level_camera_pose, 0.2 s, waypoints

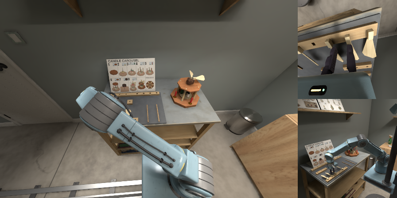R -320 586 379, 1 100 -6, -100 1 -3, 26. Base. Camera 660, 0 73 68, 100 0 0
R420647345501600494400501497026 B500500500

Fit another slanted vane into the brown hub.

R417650344500600494400500494026
